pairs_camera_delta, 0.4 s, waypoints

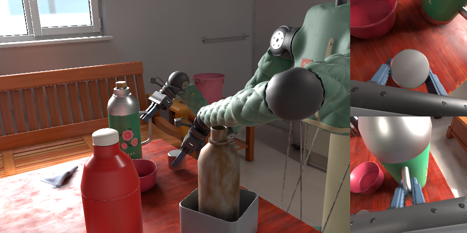R -123 6 1380, -67 73 -15, -45 -24 86, 13. L 7 163 1282, -55 76 34, 18 -29 94, 65. Base. Camera 573, -4 -96 -29

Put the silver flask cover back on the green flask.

R: position x=+0 y=+0 z=+0 rotation rx=+0.3 ry=-0.3 rz=+0.1 grip=-13 | L: position x=+1 y=-9 z=-2 grip=-10 | base forward=+0 left=+0 turn_left=+0.0
